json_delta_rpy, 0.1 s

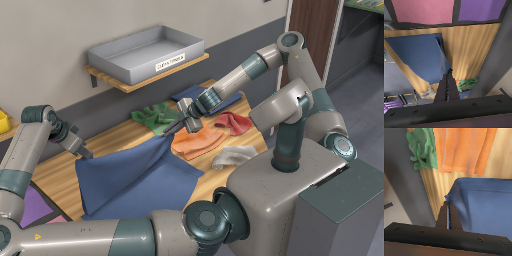R 671 -42 151, 58 37 -73, -81 13 -57, 5. L 576 323 271, 28 -48 -83, 95 28 16, 4. Base. Camera -395 611 1015, 67 -49 -56, -59 -81 0

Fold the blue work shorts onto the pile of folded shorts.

{"right": {"position": {"x": -2.2, "y": -0.9, "z": -2.8}, "grip": 0.05}, "left": {"position": {"x": -4.1, "y": -2.0, "z": -8.0}, "rotation": {"roll": -0.3, "pitch": 0.2, "yaw": -0.3}, "grip": 0.05}}
